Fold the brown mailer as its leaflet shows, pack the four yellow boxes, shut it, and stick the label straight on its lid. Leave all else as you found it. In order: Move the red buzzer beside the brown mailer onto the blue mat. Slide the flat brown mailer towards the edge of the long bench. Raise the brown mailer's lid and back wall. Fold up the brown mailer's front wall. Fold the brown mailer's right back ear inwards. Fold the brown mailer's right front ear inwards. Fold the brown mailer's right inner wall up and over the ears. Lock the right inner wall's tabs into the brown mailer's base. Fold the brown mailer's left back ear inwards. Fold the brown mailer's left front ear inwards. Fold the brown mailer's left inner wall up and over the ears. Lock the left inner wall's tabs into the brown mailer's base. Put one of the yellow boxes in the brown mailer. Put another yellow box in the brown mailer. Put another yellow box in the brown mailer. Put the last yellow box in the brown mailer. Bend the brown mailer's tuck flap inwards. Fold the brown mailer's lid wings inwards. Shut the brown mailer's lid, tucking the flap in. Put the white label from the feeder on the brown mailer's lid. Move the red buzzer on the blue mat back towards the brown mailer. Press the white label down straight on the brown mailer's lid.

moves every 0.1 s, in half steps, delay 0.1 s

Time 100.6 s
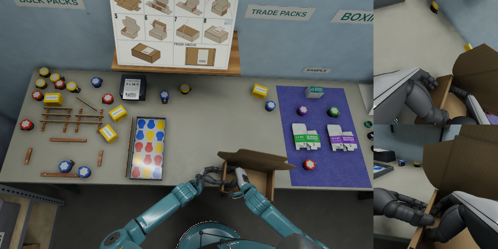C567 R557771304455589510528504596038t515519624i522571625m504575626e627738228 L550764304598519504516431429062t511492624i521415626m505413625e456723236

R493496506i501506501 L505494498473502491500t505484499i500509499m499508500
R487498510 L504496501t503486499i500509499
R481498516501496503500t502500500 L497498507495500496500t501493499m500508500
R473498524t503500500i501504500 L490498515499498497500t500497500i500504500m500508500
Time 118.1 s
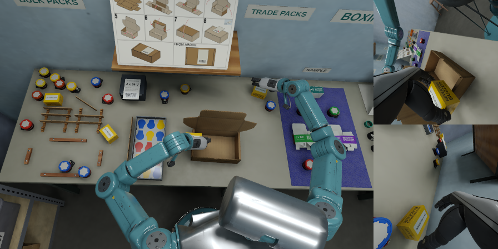C567 R607757416515587548406497535086t516496624i521597626m505598625e643716319 L520747339488586550401486501066t515494625i521412625m504412625e445728286

L559502524501506498500
L539502516
R500500500 L519500507500502500500
hold
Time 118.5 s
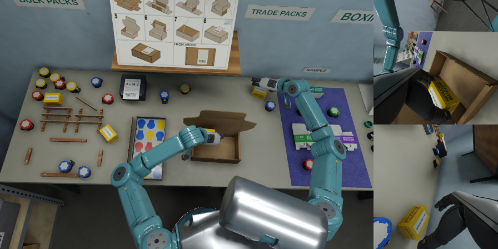C567 R607757416515587548406497535086t516496624i521597626m505598625e643716319 L533748344490586550401486505066t515494625i521412625m504412625e456728293

hold
hold
R500510500 L499514502
R500522500 L500530504
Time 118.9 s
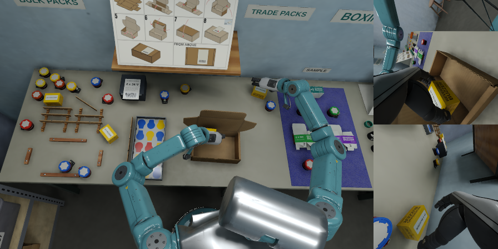C567 R607757416515586548406497535086t516496624i521597626m505598625e643716319 L534748344491586550401486505066t515494625i521412625m504412625e457728294

R500536500 L501546507500498500500
R498542499500502500500 L501554509
R498540499 L501556509
R500532500t500503500i500499500m500497500 L500554506
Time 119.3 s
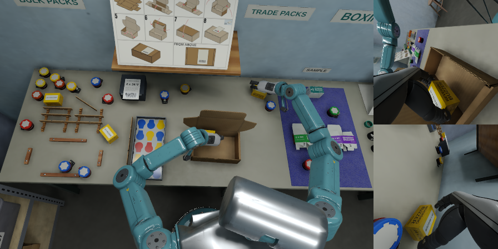C567 R607765416515587548407497536086t516496624i521597626m505598625e642719319 L534758346490586550401486505066t515494625i521412625m504412625e457732291

R500522500t500505500i500497500m500495500 L500546504
R500518500i500497500m500495500 L501536503
Rt499504500i500497500m500495501 L499526502
R500504500t499504500i500497500m499495501 L500520500t501491500i500506500m500502500
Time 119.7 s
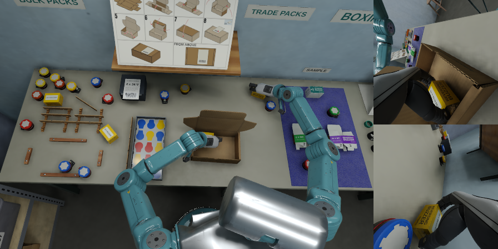C567 R607770416515587548407497536077t516501625i521593626m505593625e641721319 L534767347490586550401486505066t515494625i521412625m504412625e458736289

Rt500504500i500497500m499495500 Lt500497500i500502500m500501500
Rt500504500i500497500m500495500 Lt500501500i500499500m500499500
Rt500504500i500497500m500495500 L500500500t500501500i500499500m500499500
Rt500499500i500497500m500500499 Lt500502500i500498500m500498500
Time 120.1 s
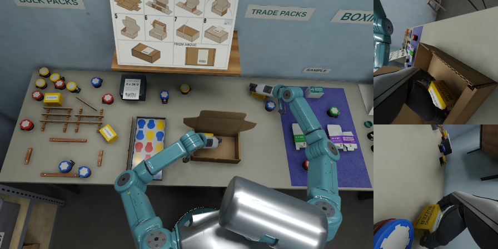C567 R607770416515587548407497536069t515505625i521590626m504588626e640721319 L534769347490586550401486505069t515495624i521411625m504411625e458737288

Ri500497500 Lt500502500i500498500m500497500
Ri500497500m500501500 Lm500498500
Ri500497500
Rt500502500i500501500m500499500
Rt500507500i500499500m500497500
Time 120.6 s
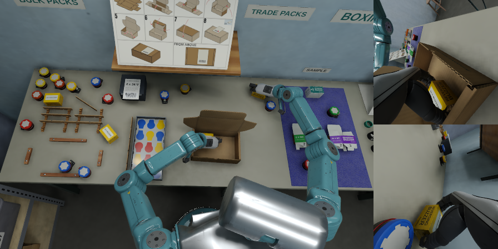C567 R607770416515587548407497536069t515503624i521587626m504589625e640721319 L534769347490586550401486505073t515497624i522409625m504409625e458737288

R500498500t500511500i500496500m500496500 L500498500
R500486500i500494500 L500486500
R500468500t500510500i500492500m500495500e514482501 L500472500
R499440497t500510500m500494499 L500456496
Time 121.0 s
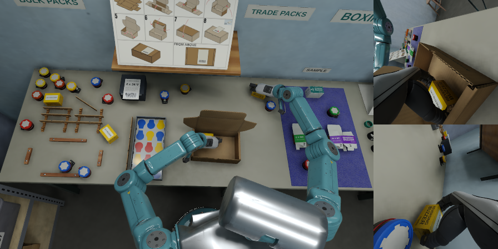C567 R607769416516587548407497536066t515506624i521587626m504588626e641721319 L534768347490586550401486505073t515497624i522409625m504409625e458736288

R500422489497498501500 L497442490500498500500t500503500i500497500m500497500
R501426460495496502500t500511500m500495499 L485426483498492499500t500506500i500494500m500494500
R504444426490496504500 L469420475496486499500
R506468405485494505500 L448440473492476499500
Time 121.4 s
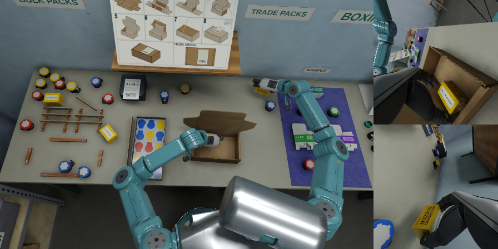C567 R607755413514587547406497535066t515505624i521586626m504587625e647715318 L533756345489586549401487502079t515500624i522406626m504406626e456732291

R507484397483492504500 L431466474487468499500
R506492395483492504500 L418482478486462499500
R504492394483492504500e559476444 L417486476486462497500
R504492394483492504500 L421488477488464497500
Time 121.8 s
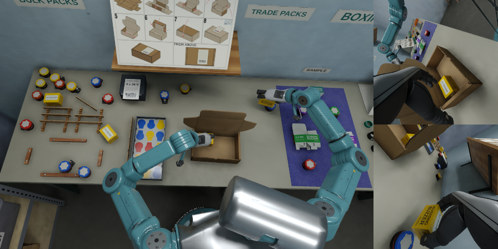C567 R608750392510592538405497531066t515505624i521586626m504587625e661713307 L519747339481590540402487482085t515503624i522403625m504403625e448728287

R504492394483492504500 L426490479488466497500
R506494395483492506500 L446492485492474499500
R506494395483492506500 L465494490494484500500
R504492394483492506500 L483498495497492501500
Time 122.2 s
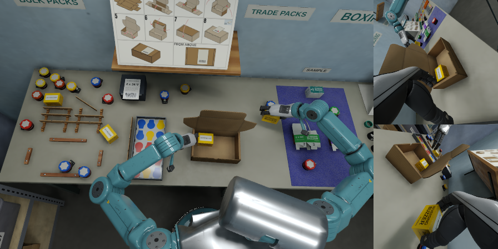C567 R609749369505596528403498526066t515505624i521586626m504587625e672707295 L504745334475593528409487461085t515503624i522403625m504403625e439726280

R498492396485492505500 L494500498
R484494401490492504500
R465494409492490503500
R441496433501490503500
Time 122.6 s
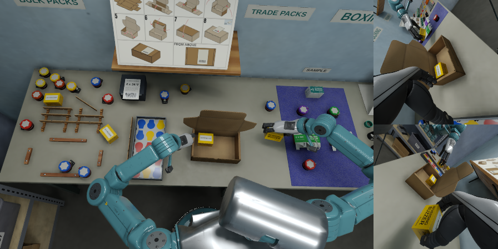C567 R607747347501598519402497521066t515505624i521586626m504587625e679697283 L502744334474593526410486458085t515503624i522403625m504403625e438726279

R423500461509492499500
R413502485513492499500
R412502499515494500500
R411502507518494499500e454560568
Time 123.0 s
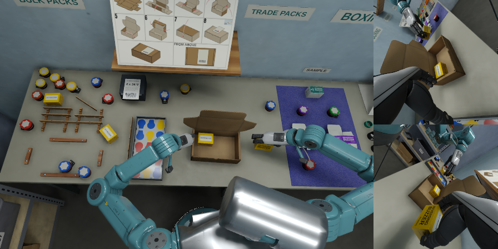C567 R593747338500597524401496514066t515505624i521586626m504587625e677701287 L502744334474593526410486458085t515503624i522403625m504403625e438726279

R410502509520494499500
R411502512520494499500
R412502510520496499500
R414504511520496497500
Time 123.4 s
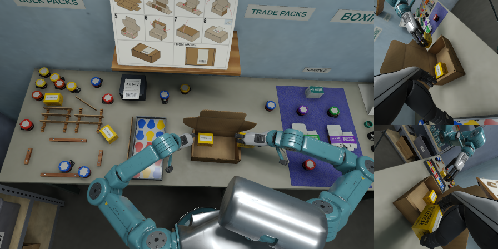C567 R574747340500593536401496510066t515505624i521586626m504587625e665714301 L502744334474593526410486458085t515503624i522403625m504403625e438726280

R418502510520494499500
R436502509515496500500
R457502504509498499500
R480500501504498500500
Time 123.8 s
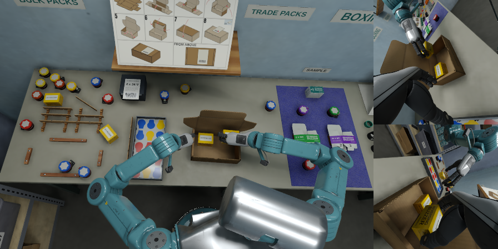C567 R557748343500588548400496506066t515505624i521586626m504587625e651724311 L502744334474593526410486458085t515503624i522403625m504403625e438726280

R494500500
hold
R500500500
hold
R501508503
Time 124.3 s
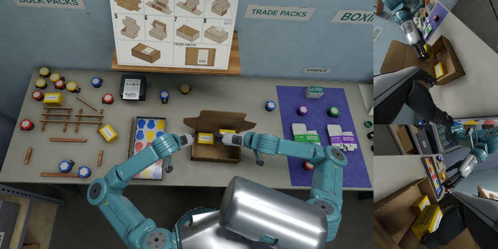C567 R555748343499587550400496505066t515505624i521586626m504587625e648725312 L502744334474593526410486458085t515503624i522403625m504403625e438726280

R500520504
R501538507
R501552507
R503558510
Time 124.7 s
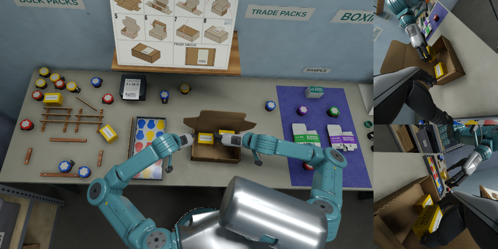C567 R555754345499587550400496505066t515505624i521586626m504587625e648726311 L502744334474593526410486458085t515503624i522403625m504403625e438726279

R501558509
R500552506
R501542503
R501530503
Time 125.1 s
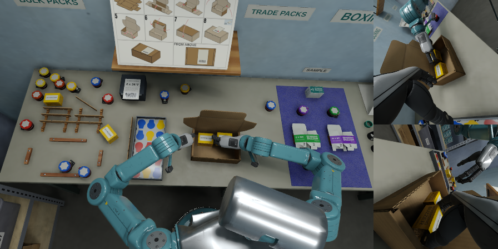C567 R555765346499587550400496505066t515505624i521586626m504587625e649731307 L502744334474593526410486458085t515503624i522403625m504403625e438726279

R500524500
R498516499t500506500i500497500m500498500
Rt500501500i500501500m501500500
Rt500499500m501501500
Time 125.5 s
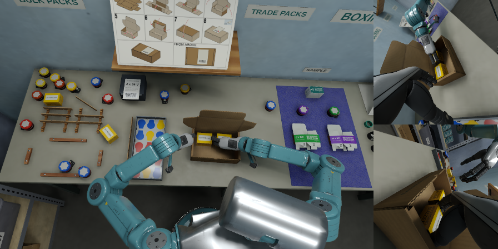C567 R555769346499586550400495505066t515505624i521586626m503587625e649733305 L502744334474593526410486458085t515503624i522403625m504403625e438726279

R500502500501500498500t500498500i500502500m500502500
Rt500498500i500502500m500502500
Rt500498500i500503500m500503500
Ri500502500
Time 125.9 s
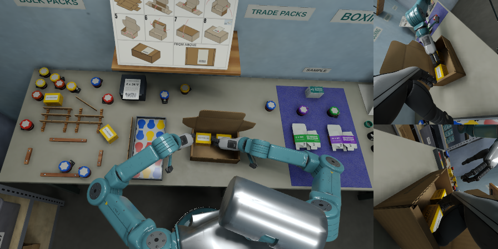C567 R555770346499586550400496505071t515503624i521589626m504589625e649733305 L502744334474593526410486458085t515503624i522403625m504403625e438726279

Rt500498500m500502500
Rt501498500
hold
R500494500
R500482500
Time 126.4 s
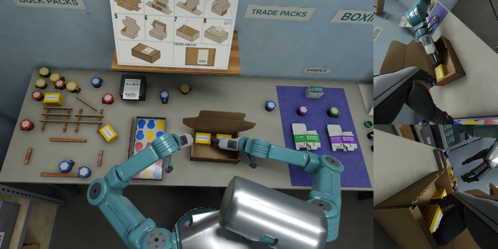C567 R555769346500586550400496505074t515501624i521590626m504591625e649733305 L502744334474593526410486458085t515503624i522403625m504403625e438726279

R500468500t500499500
R501458496
R501442492500502500500
R501424486498504499500t500501500
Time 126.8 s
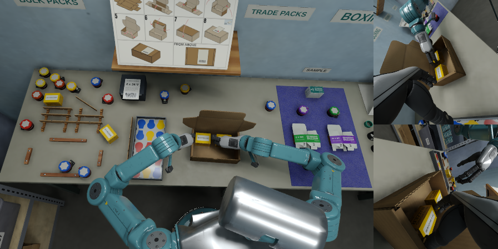C567 R555762346500586550400496505075t515501624i521590626m504591625e649731307 L502744334474593526410486458085t515503624i522403625m504403625e438726279

R503424482496512500500t500496500i500506500m500506500 L494500500
R507444483490522503500e489480522 L485502500
R512466486488530504500i500505500 L470506501
R516482487485532505500 L450508502
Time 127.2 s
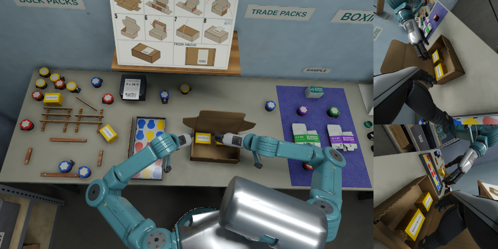C567 R556749342504589546402496517084t515497624i521596626m504596625e647726312 L500744334474593526410486458085t515503624i522403625m504403625e437726278

R521494485486532503500 L435510502
R525506480486532503500 L430510502
R525510482490526503500 L441510502
R518510488493518501500 L459506501
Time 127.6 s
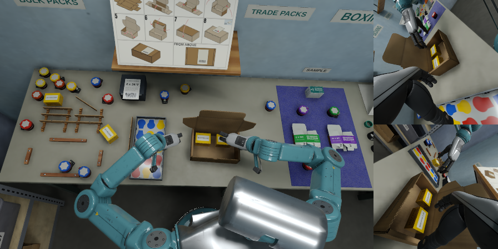C567 R561748338511593535408496539085t515496624i521597626m504597625e647727312 L487747334474593526410486458085t515503624i522403625m504403625e430724270

R510506491496510500500 L477502499
L491502501
hold
hold
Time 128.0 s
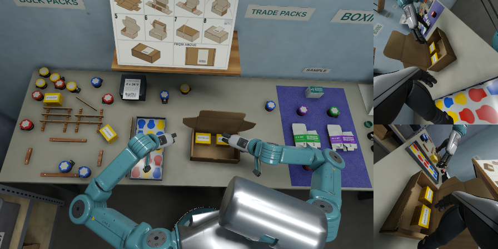C567 R563749336512594532411496545085t515496624i521597626m504597625e647728310 L482747334474593526410486458085t515503624i522403625m504403625e427722266

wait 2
B500504498
B500512495
B499521491
B499529487
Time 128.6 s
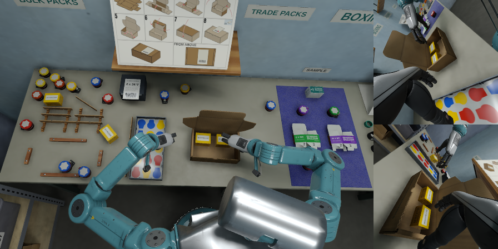C567 R562749336512594532411496546085t515496624i521597626m504597625e646728309 L481747335474593526410486459085t515503624i522403625m504403625e425722266

B500537484
B501544481
R497502501 B501550478
B501556475
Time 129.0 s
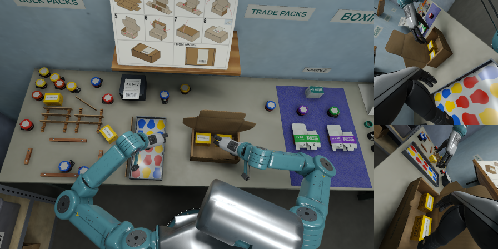C567 R552749333514594531413496550085t515496624i521597626m504597625e635728302 L471747335475593527408486463085t515503624i522403625m504403625e412722270

R500500500 B500560473
L498500499 B500564472
B501567471
B502569470
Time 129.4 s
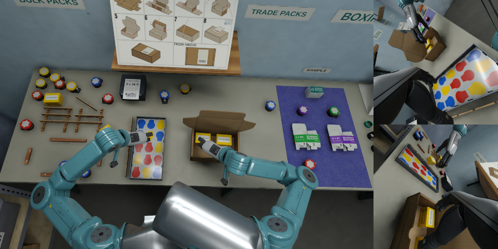C567 R535749328516594530418496557085t515496624i521597626m504597625e615728291 L454747337477593529406486470085t515503624i522403625m504403625e390722277

B502570469
B501570469
B501568470
B501566471
